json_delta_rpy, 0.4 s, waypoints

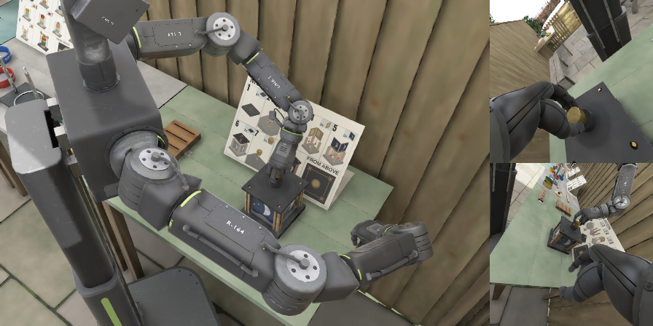R 504 -362 1054, 0 0 -100, -3 100 0, 18, tips 12 17 105, 13 61 105, 5 36 62, -8 33 55, -18 33 50. L 450 -29 993, 0 -1 -100, 80 60 0, 24, tips 13 -19 104, 20 -55 105, 6 -56 105, -9 -34 48, -18 -34 43. Base. Camera 18 -743 2020, 27 59 -76, 91 -41 1

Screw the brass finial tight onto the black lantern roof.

{"right": {"position": {"x": -0.3, "y": -0.7, "z": -0.2}, "thumb": {"thumb_x": 0.1, "thumb_y": -0.1, "thumb_z": 0.0}, "index": {"index_x": -0.1, "index_y": 0.2, "index_z": 0.0}, "middle": {"middle_x": 0.0, "middle_y": 0.0, "middle_z": -0.4}, "little": {"little_x": 0.2, "little_y": 0.0, "little_z": 0.1}}, "left": {"position": {"x": 1.2, "y": 2.0, "z": -0.9}, "rotation": {"roll": 1.0, "pitch": 0.1, "yaw": -5.4}, "grip": 0.34, "thumb": {"thumb_x": 0.1, "thumb_y": 2.3, "thumb_z": -0.1}, "index": {"index_x": -0.1, "index_y": -1.4, "index_z": 0.0}, "middle": {"middle_x": 0.0, "middle_y": -1.3, "middle_z": 0.1}, "ring": {"ring_x": 0.0, "ring_y": 0.0, "ring_z": 1.0}, "little": {"little_x": 0.5, "little_y": 0.2, "little_z": -0.2}}}
